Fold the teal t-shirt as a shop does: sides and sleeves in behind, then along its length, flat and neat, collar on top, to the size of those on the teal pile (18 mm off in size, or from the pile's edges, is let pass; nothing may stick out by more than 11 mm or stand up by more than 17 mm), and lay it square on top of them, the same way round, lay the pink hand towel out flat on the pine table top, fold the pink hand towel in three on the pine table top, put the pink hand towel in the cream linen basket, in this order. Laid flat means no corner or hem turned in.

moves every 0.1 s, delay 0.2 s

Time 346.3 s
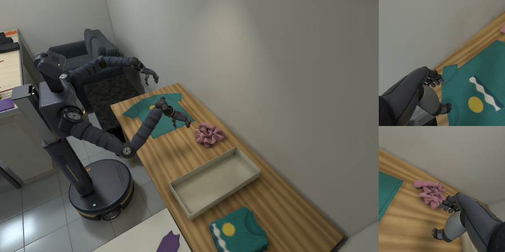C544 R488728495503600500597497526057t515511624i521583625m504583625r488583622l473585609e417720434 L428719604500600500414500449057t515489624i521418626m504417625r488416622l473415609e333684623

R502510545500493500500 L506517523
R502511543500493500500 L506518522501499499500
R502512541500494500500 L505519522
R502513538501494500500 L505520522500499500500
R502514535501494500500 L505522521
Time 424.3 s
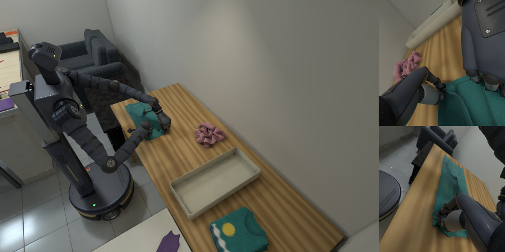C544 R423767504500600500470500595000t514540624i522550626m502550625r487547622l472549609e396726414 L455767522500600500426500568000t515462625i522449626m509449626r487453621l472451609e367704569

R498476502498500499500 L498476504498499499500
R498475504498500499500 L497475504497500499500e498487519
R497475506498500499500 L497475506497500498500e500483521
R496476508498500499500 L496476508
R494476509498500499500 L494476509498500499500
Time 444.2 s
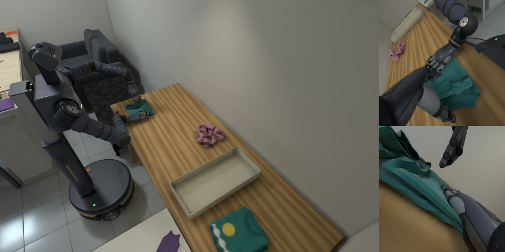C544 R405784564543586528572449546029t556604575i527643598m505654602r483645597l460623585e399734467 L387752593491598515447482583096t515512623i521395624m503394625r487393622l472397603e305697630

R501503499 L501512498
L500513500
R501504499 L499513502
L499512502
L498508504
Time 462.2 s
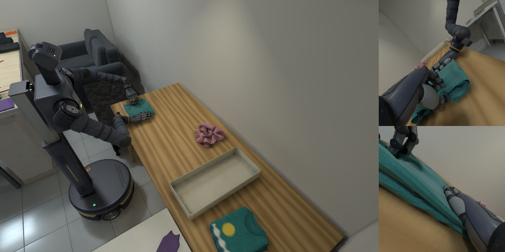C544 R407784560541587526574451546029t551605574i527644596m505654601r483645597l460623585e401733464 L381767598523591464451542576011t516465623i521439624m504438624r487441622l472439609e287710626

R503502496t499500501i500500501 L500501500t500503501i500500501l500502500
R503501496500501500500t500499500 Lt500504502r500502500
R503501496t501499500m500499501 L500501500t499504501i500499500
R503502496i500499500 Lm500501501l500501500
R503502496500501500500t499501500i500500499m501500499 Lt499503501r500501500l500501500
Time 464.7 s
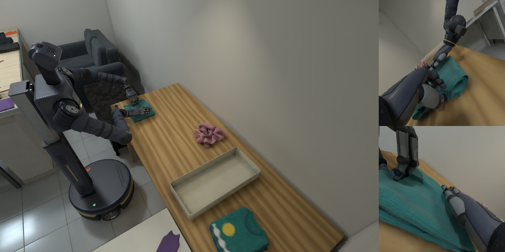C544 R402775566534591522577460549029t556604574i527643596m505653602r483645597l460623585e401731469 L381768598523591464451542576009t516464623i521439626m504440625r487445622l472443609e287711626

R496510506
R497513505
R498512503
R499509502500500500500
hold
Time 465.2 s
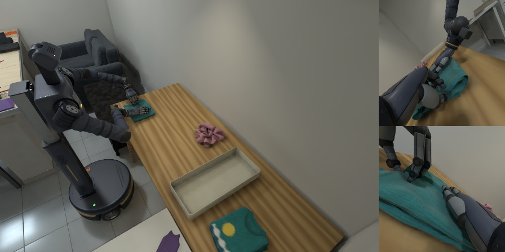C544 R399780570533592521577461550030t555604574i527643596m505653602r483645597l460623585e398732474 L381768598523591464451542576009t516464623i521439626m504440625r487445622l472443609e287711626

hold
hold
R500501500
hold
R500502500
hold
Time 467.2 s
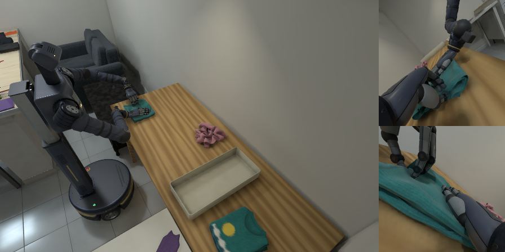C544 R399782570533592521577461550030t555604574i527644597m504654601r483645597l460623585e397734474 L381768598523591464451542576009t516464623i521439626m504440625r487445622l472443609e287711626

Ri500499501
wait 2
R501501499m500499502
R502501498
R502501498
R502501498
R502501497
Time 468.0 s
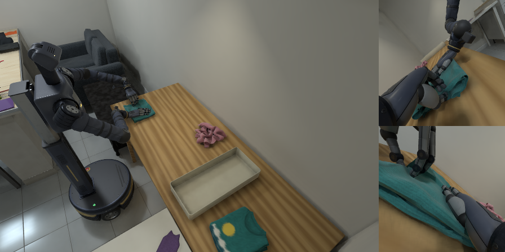C544 R399782570533592521577461550030t555604574i527644597m505654602r483645597l460623585e397734474 L381768598523591464451542576009t516464623i521439626m504440625r487445622l472443609e287711626

R503501497m499499501
R503501497
R502501497i499499502
R502501497m498498501r499500501
R502501497
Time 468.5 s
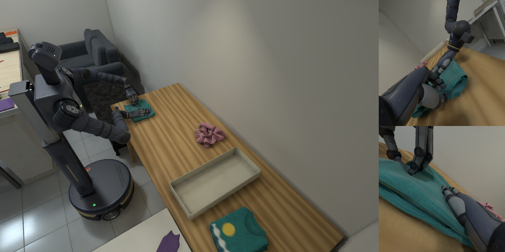C544 R400782568533592521577460550030t555604574i527644597m505654602r483645597l460623585e398734473 L381768598523591464451542576009t516464623i521439626m504440625r487445622l472443609e287711626

R502501498
R502501498i499498501r500499501
R502501498i499499500m499499501r500499500
hold
Rm499500501
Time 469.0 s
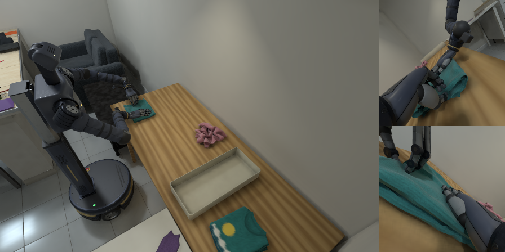C544 R401782567533592521577460550029t555604574i527643598m504653602r482645598l460623585e398734471 L381768598523591464451542576009t516464623i521439626m504440625r487445622l472443609e288711626

hold
L499502501
L497501504
L495499509
L492495513
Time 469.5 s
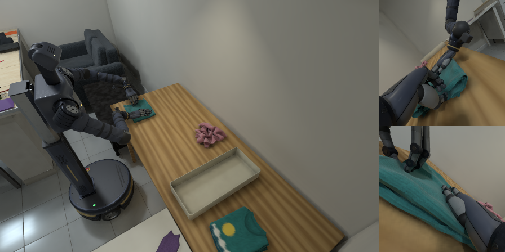C544 R401783567533592521577461550030t555604574i527643596m504654602r483645597l460623585e398734471 L381768598523591464451542576009t516463623i521439626m504440625r487445622l472443609e287711626

Rm500499501 L491490515
L491483514t499504501i500498500m500496500r500491500l500492500
Rr499500501 L493476512l500491500
L494474510i500498500
L496474507t500501500
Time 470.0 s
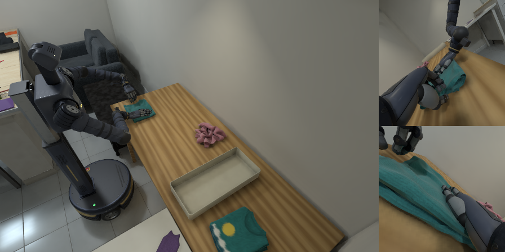C544 R401783567533592521577460550030t555604574i527643597m504653602r482645597l460623585e398734471 L376762605523591465451542576015t515469624i521438626m504438625r487441622l472439609e284707627

Rr500499501 L497475504
Rr500499501 L498477503
L500481502
Ri500500501 L500487501
L500494500e500494502
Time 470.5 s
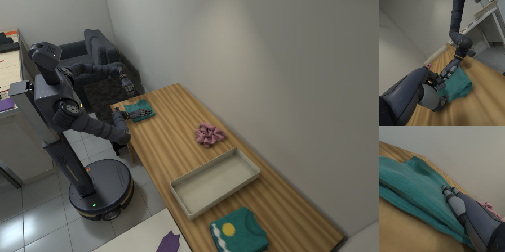C544 R401783567533592521577460550030t555604574i527643597m504653602r482645597l460623585e398734471 L374748608523591465451542576019t515470624i521437626m504436625r487436622l472434609e280701629

hold
Rr501499501
hold
R500500500i500499501
R500497500
R500493500m500499501
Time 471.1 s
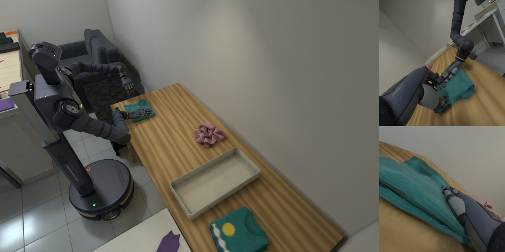C544 R401783567533592521577460550030t555604574i527644597m504653602r483645598l460623585e398734471 L374746608523591464451542576019t515470624i521437626m504436625r487436622l472434609e279698630

R499490502500500500500
R497488506501500499500r500500499
R492490512501501499500i500500499m500501499
R488493518502501498500e493500520
R487497521
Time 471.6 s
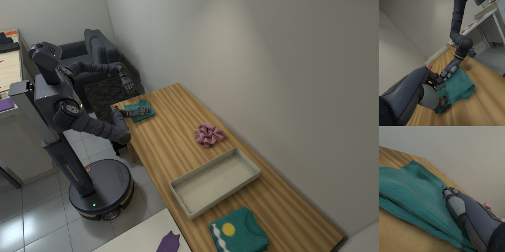C544 R401778568534592522577460550029t555604574i527643598m504652603r483644598l460623585e399733472 L375746608523591464451542576019t515470624i521437626m504436625r487436622l472434609e279699630

R489500521501500498500
R492504514501500498500
R495507507501500498500
R498509502
R500509500
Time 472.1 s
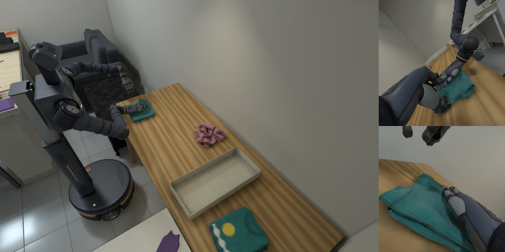C544 R395778578537590523576456548030t555604574i527643597m504653602r483644597l460623585e393734482 L374746609523591464451542576019t515470624i521437626m504436625r487436622l472434609e279699630

R500506500
hold
hold
hold
R500501499
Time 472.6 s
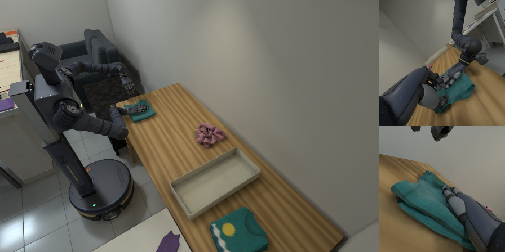C544 R395781579538589524576455548030t555604574i527643597m504653602r483644597l460623585e391735483 L375746608523591464451542576019t515470624i521437626m504436625r487436622l472434609e279699630

R500502499
R500503500
R500504500
R500504500
R500503500
R500503500
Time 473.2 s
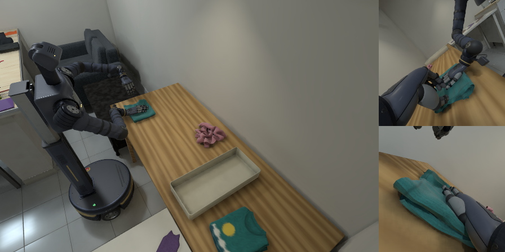C544 R395782579538589524576455548030t555604574i527643597m504654602r483644597l460623585e391735482 L375746608523591464451542576019t515470624i521437626m504436625r487436622l472434609e279699630

R500503500
R500503500r500500501
Ri500500501
R500503499m500499501
R500504500
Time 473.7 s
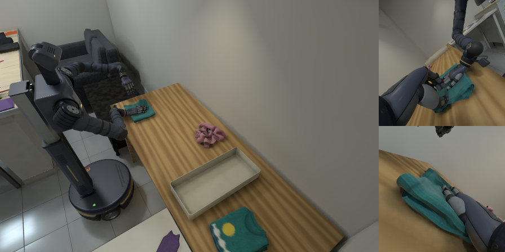C544 R395784579538589524576455547030t555604574i526644596m504654601r483645597l460623585e390736483 L374746608523591464451542576019t515470624i521437626m504436625r487436622l472434609e279699630

Rr499500501
Rm500498502
hold
Ri501498502
Rm501498502r500499500
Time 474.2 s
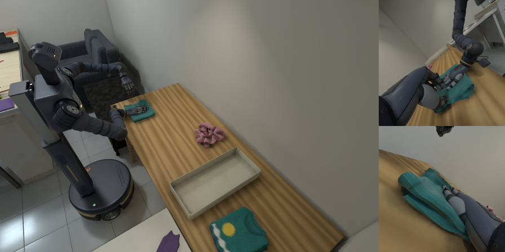C544 R395784579539589524575454547030t555604574i526644596m504654601r482646597l460623585e390736483 L374746608523591464451542576019t515470624i521437626m504436625r487436622l472434609e279699630

hold
R500503499499499502500t499500500r500499501
R500503499498499503500t498501500m500498503r500499501l499500500
R501503500498499504500t497501501
R501503500497500504500t496501501r500498502
R501504500497500504500t498500500l500499501
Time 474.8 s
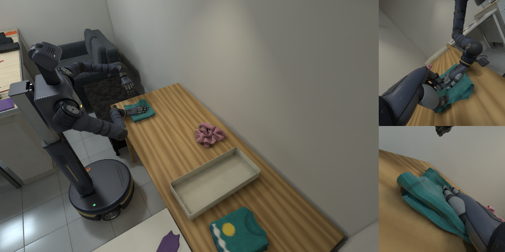C544 R394784579536590524576456548030t554604574i527644596m504654601r482645597l460623584e390736482 L374746608523591464451542576019t515470624i521437626m504436625r487436622l472434609e279699630

R502504500497500505500t499500500m501497504
R502504500497500505500i501498503
R502505500t499501500m501496505l501499501
Ri500497504m501496504r500498503
Rt499500500
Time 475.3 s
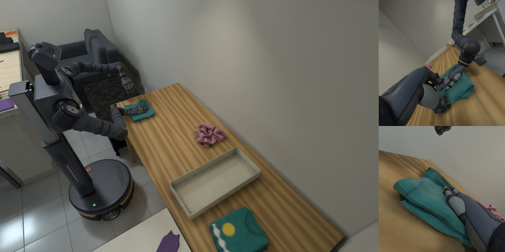C544 R394783579533592522578461549030t552605574i527645595m504655600r482646596l460623585e391736482 L374746608523591465451542576019t515470624i521437626m504436625r487436622l472434609e279699630

Rt500499500i500497503m501495505r500497504l500499501
hold
Rt500501500i500497503m501495506l500499502
Rt501500500i500497503m501495506
Rt499500500r500497503
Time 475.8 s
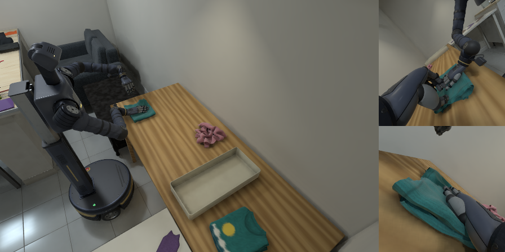C544 R394783579533592522578460549030t551605574i527644596m504654601r482645597l460623585e391735482 L374746608523591464451542576019t515470624i521437626m504436625r487436622l472434609e279699630

Rt500499500i500496504m501494506
hold
Rt499501500l501499500
Rt498501500
R501506499498499503500
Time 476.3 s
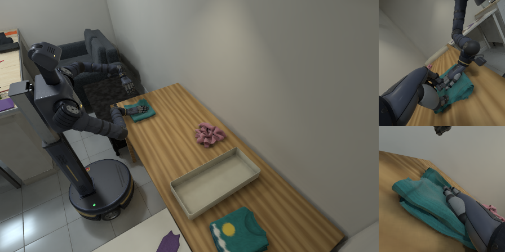C544 R395783579533592522578460549029t551605574i527643597m505654601r482645597l460623586e391735482 L374746608523591464451542576019t515470624i521437626m504436625r487436622l472434609e279699630

R500507499498499501500t501500500m500495506
R500508499499499500500r501497503
R500507499500499500500
R500506498
R500506497499498502500l499500500
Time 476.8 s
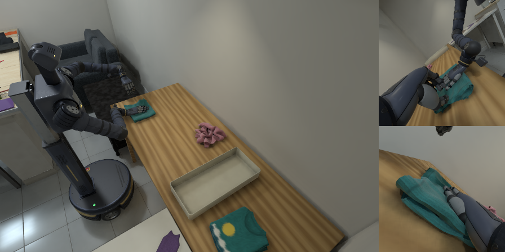C544 R395784579536590523576457549028t551605574i527643597m504653602r482644598l461622585e391736482 L374746608523591464451542576019t515470624i521437626m504436625r487436622l472434609e279699630

R501505496499496502500t500499500m501495505r500498502
R502505495498495502500
R502505494498494502500t501499500i500497504l500500501
R502505493499493502500t499501500
R503505493499492502500t500501500r500499502
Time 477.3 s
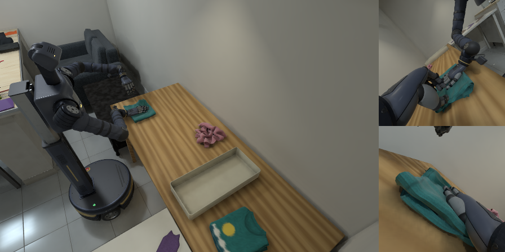C544 R395784578535590525572457554028t551605574i527643597m504653602r482644598l460623585e393735480 L374746608523591464451542576019t515470624i521437626m504436625r487436622l472434609e279699630

R504505492498491502500
R505506491498490502500t500499500
R505506491499489502500i500498503
R505505490499488502500r500499501l500499501
R506505489498487502500t499500501
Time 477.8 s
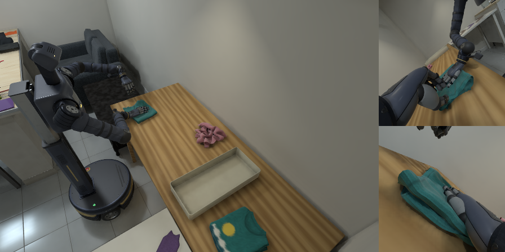C544 R397784574531590531562456565028t551605574i527643597m504653602r483645598l460623585e399733472 L374746608523591464451542576019t515470624i521437626m504436625r487436622l472434609e279699630

R507506489498487502500t500500501
R507506489498487502500m501496504
R507505488498486502500i500498502
R507506487498485502500
R506506489499488502500i500498501l500499500
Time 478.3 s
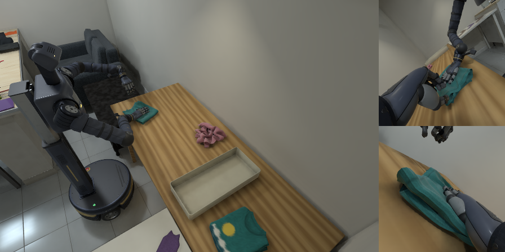C544 R400784570523590537545457578029t551605575i527644597m504653602r483645598l460623586e406728462 L374746608523591464451542576019t515470624i521437626m504436625r487436622l472434609e279699630

R504506493498494502500i500497501
R502506496498498502500r499499501l500500499
Ri500498500
Rr499499501
Rt500500499m501496505l499499501
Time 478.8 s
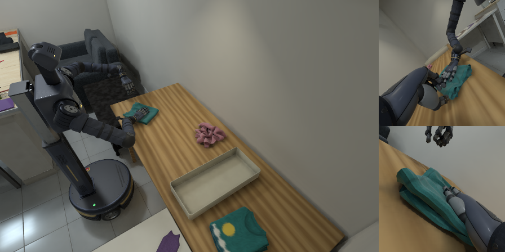C544 R402784567517590540534457584028t551605575i527643596m504653602r483645597l460623585e410723455 L374746608523591464451542576019t515470624i521437626m504436625r487436622l472434609e279699630

hold
Rt499501500i499498503l500499502
Rt501500500l500499502
Ri499497504r499498502
hold
Rl500500501
Rt499500501
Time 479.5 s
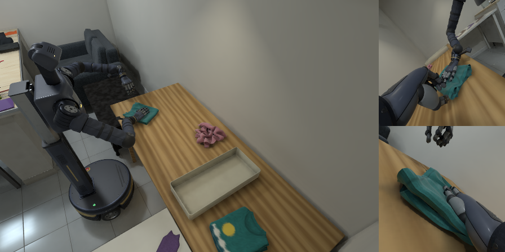C544 R401784567517590540534457584028t552605574i527643596m504654602r482645597l460623585e410723455 L374746608523591464451542576019t515470624i521437626m504436625r487436622l472434609e279699630

Ri500498504
Rl500500499
hold
hold
Rl499501499
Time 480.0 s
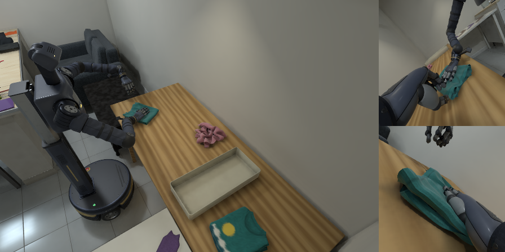C544 R401784567517590540533456584028t551605574i527644597m504653602r482645597l460622586e410723455 L374746608523591464451542576019t515470624i521437626m504436625r487436622l472434609e279699630

Ri499498502l499501498
hold
Ri500498501l500502497
Ri500497502l500502496
Ri500497501l500502496
Rl499501496
Ri500499498m500496504l499502495
Rr500498502l499503494
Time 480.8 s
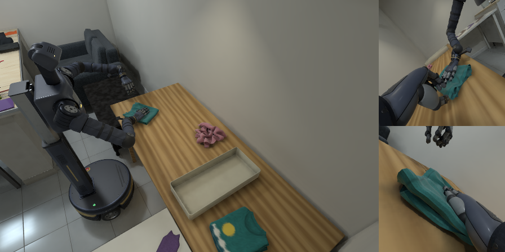C544 R401784567517590541533456583028t551605575i527643598m505653602r482645597l460623586e410723455 L374746608523591464451542576019t515470624i521437626m504436625r487436622l472434609e279699630

Rm500496504l500501497
Ri500499501l501497504
R501505498498500501500i500500502l501496506
R504505494499494501500t500500499l500498504
R507505490499488501500i500498504l500500502
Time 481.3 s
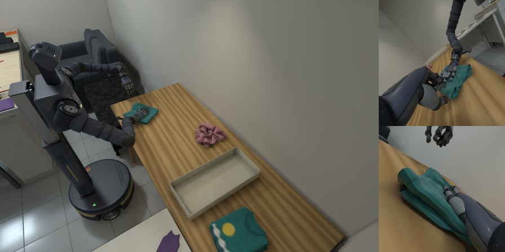C544 R401784567516590540534457584029t551605575i527644594m504654601r482645597l460624582e410723455 L374746608523591464451542576019t515470624i521437626m504436625r487436622l472434609e279699630

R508505487499485501500i500497504l500500502
R508505487499484501500i500497504m501495505
R509505488499484501500t501500501r500499502
R509505488498484501500i500497503 L500500500
R508506487498485501500t500500501l500499500
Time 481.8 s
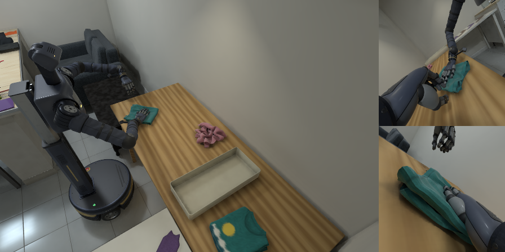C544 R405784563507590544512456589028t551605573i527644597m504653602r482645597l460623586e414719449 L374746608523591464451542576019t515470624i521437626m504436625r487436622l472434609e279699630

R507506487498485501500
R506505487498485501500t500499500
R504506487498485501500l501499500
R502506487498486501500t501499500m502497504l500502496
R500506486498487501500t500500501l501500499
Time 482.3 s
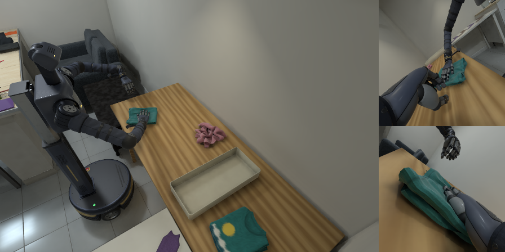C544 R408784557494590544487456589028t551605574i526643597m504653602r482645598l460621587e416714445 L374746608523591464451542576019t515470624i521437626m504436625r487436622l472434609e279699630

R499506486498487500500r501498501l500502495
R498505486498488500500t499500500l500500497
R497505486498489500500l499503494
R496506487498489500500l500502496
R495505487498490500500
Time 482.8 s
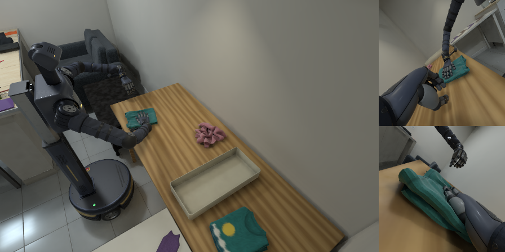C544 R407784551484590541467456583028t550605575i526643597m504653602r483644597l460622584e417712444 L374746608523591464451542576019t515470624i521437626m504436625r487436622l472434609e279699630

R493505487498491499500t501500500i501498503l500498503
R492505487498493499500l500498504
R491505488498494499500
R491505489499494499500t499500500r500498502l500498503
R490505489499495499500t500500501
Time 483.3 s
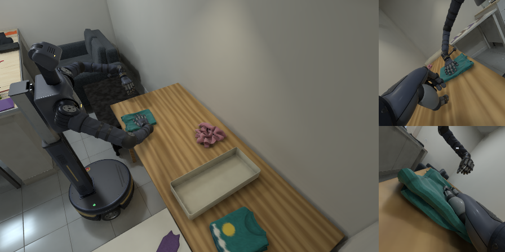C544 R404784545478590538455456578029t551605574i526644597m504654602r483645597l460623583e417711443 L374746608523591464451542576019t515470624i521437626m504436625r487436622l472434609e279699630

R489505490r500499503l500499502
R489505491498498499500t501500500
R488505492i501497503m502496504
R489505492t501499500r500499500
R490505492t502499500
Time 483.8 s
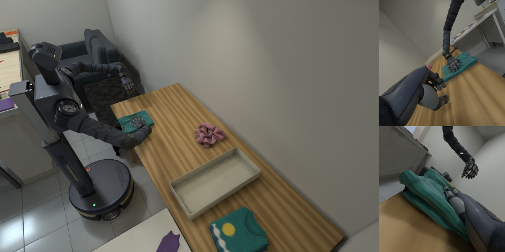C544 R399784540475590537451456575028t550606575i526644597m504653602r482645598l460623585e417710440 L374746608523591464451542576019t515470624i521437626m504436625r487436622l472434609e279699630

R490505493
R491505494t501500500l501500501
R492505494t499500500
R493505494t499500500i502498502
R495505495t500500499
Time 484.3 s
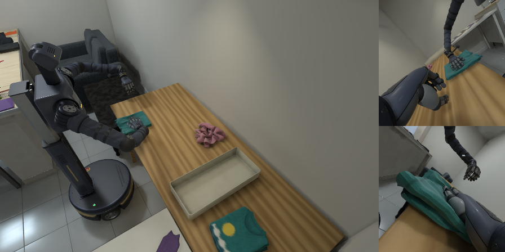C544 R395784537475590537451455575028t552605574i526643597m505653602r482644599l460623585e417710437 L374746608523591464451542576019t515470624i521437626m504436625r487436622l472434609e279699630

R496505497t500501500r501500498
R497505497t499501500m501497503r501500498
R497505498t501500500i501499502r501501496l500499500
Rr500502495l500500499
Rt502499500m501497503r500503493l500500499
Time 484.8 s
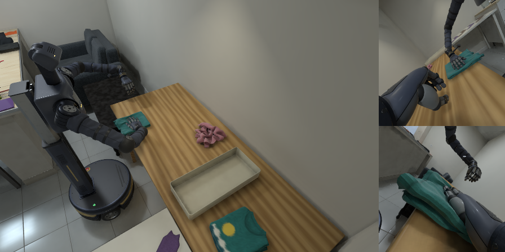C544 R393784536475590537451455575027t550606574i527643597m505653602r482645598l460623585e417710435 L374746608523591464451542576019t515470624i521437626m504436625r487436622l472434609e279699630

Ri500498502r500501497l500499500
Rt501499501r500501500l500499499
Ri500498501m501497504r500498505l500499499
R498505498l500500498
R496505497r500497504l500500498
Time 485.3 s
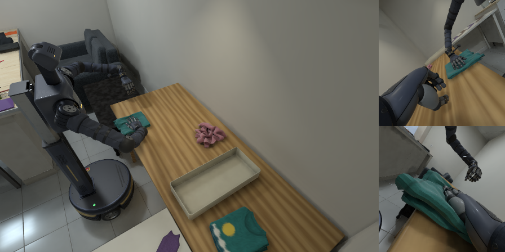C544 R393784536475590537451456575029t552605574i527644597m505653602r483648593l460621587e417710435 L374746608523591464451542576019t515470624i521437626m504436625r487436622l472434609e279699630

R495505496l500501496
R493505495t500500499l500502495
R493504495l500504492
R494504495i500498502r500499502l500503494
R496505496t499500500l500503495
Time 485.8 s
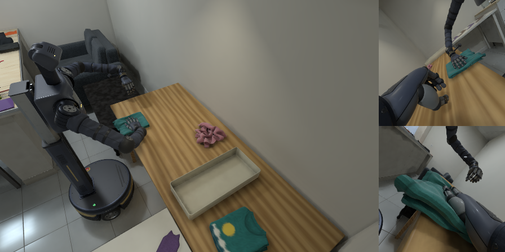C544 R391784535475590537451456575029t551605574i527643596m504654602r482645596l460623583e416710434 L374746608523591464451542576019t515470624i521437626m504436625r487436622l472434609e279699630

R497505497t500500501l500500502
Ri500498503r500498503l500498505
hold
Rl500498504
Rr501497503l500498503
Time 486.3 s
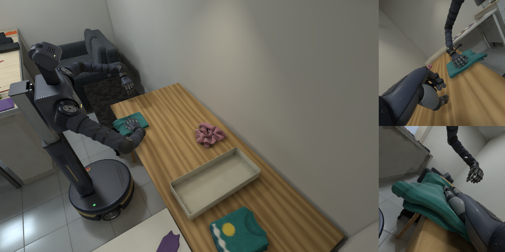C544 R390784534475590537451456575029t551605574i527644596m504654601r482646596l460625581e416710433 L374746608523591464451542576019t515470624i521437626m504436625r487436622l472434609e279699630

Rr501497502l501498503
R499501499i501498503l501498503
R499495499m501496504l501498502
R499487499499500499500i501498503
R499479499499502499500t501500500i500498502
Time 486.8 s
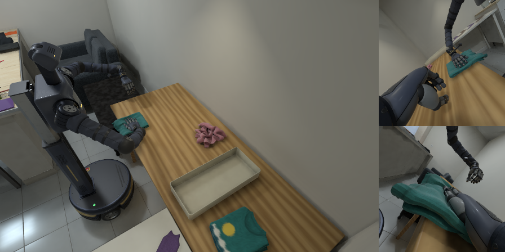C544 R389783534475590537451456575028t551605575i527643597m504653603r482644598l460623585e416709433 L374746608523591464451542576019t515470624i521437626m504436625r487436622l472434609e279699630

R500475498499506499500t504499500i500501498m501500500r500501500l500501499
R502474497500510500500i500502497m500503497r500501499
R502476495501513500500m499503497r500501499
R503478493501515500500r500501499
R504480491501515500500t501500500
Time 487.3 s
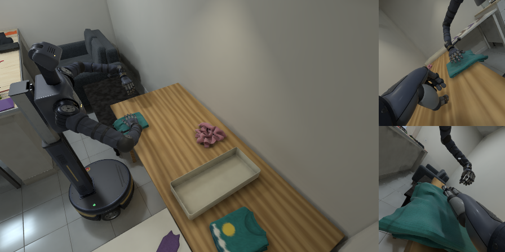C544 R390771533480590539460457581029t555604575i527643597m505652604r483644598l460623586e418701429 L374746608523591464451542576019t515470624i521437626m504436625r487436622l472434609e279699630

R504481492501515500500
R504483492501515500500t501500500
R505485491502514499500t497501500
R505485491503514499500
R506486490504514500500t501500500
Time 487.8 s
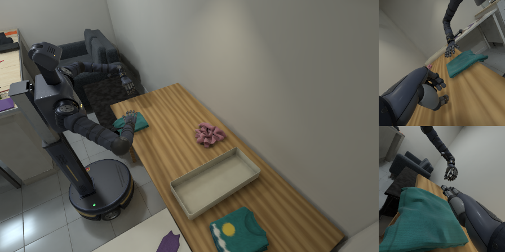C544 R393761528493589544485455588030t556604575i527643597m504653602r482645597l461623586e417693418 L374746608523591464451542576019t515470624i521437626m504436625r487436622l472434609e279699630

R507487490504514500500t501500500
R507487490504514499500t501500500
R508487490503515499500
R509489489503515500500t499500500
R509491489503514500500t498501500e491500488
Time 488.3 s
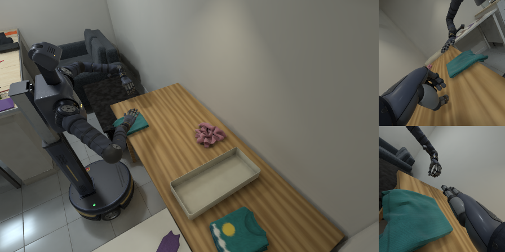C544 R397753523507586550509449586029t556604574i527643597m504653602r482645597l461623586e410694407 L374746608523591464451542576019t515470624i521437626m504436625r487436622l472434609e279699630

R509492490503512499500t501500500e493499491
R508494491503510499500t501500500
R506496493502508500500t502499500
R504498496501505500500
hold
